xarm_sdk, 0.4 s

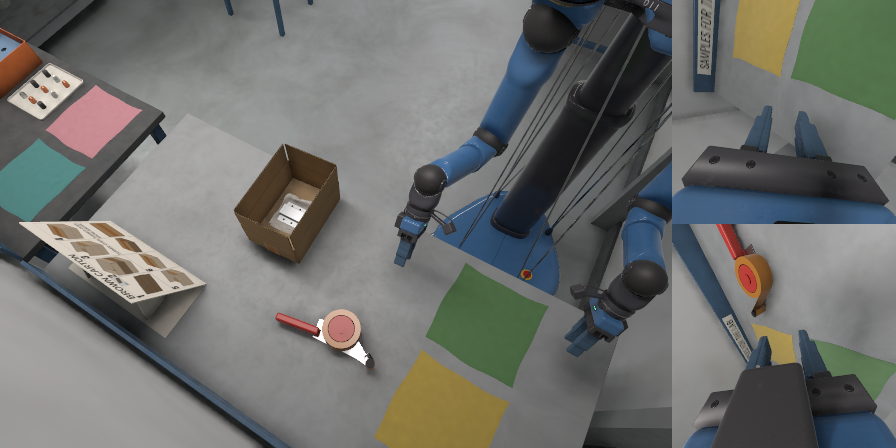R 552 -293 185, 64 7 -76, -77 5 -64, 41. L 558 153 193, 59 -11 -80, -81 -9 -58, 34. Base. Camera 963 -202 1239, -35 -25 -90, -50 87 -5
right.set_servo_cartesian([552.4, -292.7, 185.4, -139.9, 5.1, -89.5])
right.set_gripper_position(374)
left.set_servo_cartesian([558.5, 152.8, 193.3, -144.1, -8.1, -89.7])
left.set_gripper_position(308)
base.move(0.0, 0.0, 0.0)

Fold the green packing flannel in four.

right.set_servo_cartesian([552.6, -292.7, 176.4, -139.9, 5.1, -89.6])
left.set_servo_cartesian([559.1, 152.7, 184.6, -144.1, -8.1, -89.7])
base.move(0.1, 0.0, 0.0)
